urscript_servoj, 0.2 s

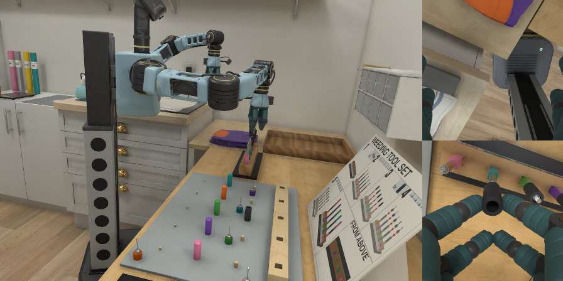R joints 85 43 -76 97 88 -101 -29, 493 -183 185, 0 0 -100, 14 99 0, 12, tips 18 -14 131, 19 14 131, -19 8 128, -19 -7 128. L joints 131 59 -107 115 -63 98 -35, 393 225 299, 0 0 -100, 0 -100 0, 112, tips 19 66 131, 19 -66 131, -19 -66 131, -19 66 131. Torso joints 622. Base. Camera 66 -1250 466, 22 93 -29, 98 -21 6
servoj([1.4834, 0.7576, -1.3190, 1.6943, 1.5279, -1.7662, -0.5102]) # right
rq_move(227) # right
set_thumb([0.018, -0.014, 0.131]) # right
set_index([0.019, 0.014, 0.131]) # right
set_middle([-0.019, 0.008, 0.128]) # right
set_ring([-0.019, -0.007, 0.128]) # right
servoj([2.2937, 1.0238, -1.8659, 2.0111, -1.1001, 1.7158, -0.6042]) # left
rq_move(0) # left
set_thumb([0.019, 0.066, 0.131]) # left
set_index([0.019, -0.066, 0.131]) # left
set_middle([-0.019, -0.066, 0.131]) # left
set_ring([-0.019, 0.066, 0.131]) # left
set_torso([0.622])
set_base([0.000, 0.000, 0.0000])

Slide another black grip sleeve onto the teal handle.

servoj([1.4590, 0.7626, -1.3293, 1.7010, 1.5079, -1.7407, -0.5116]) # right
rq_move(255) # right
set_thumb([0.018, -0.009, 0.129]) # right
set_index([0.019, 0.005, 0.127]) # right
set_middle([-0.019, 0.007, 0.128]) # right
set_ring([-0.019, -0.006, 0.128]) # right
set_base([0.000, 0.000, 0.0003])
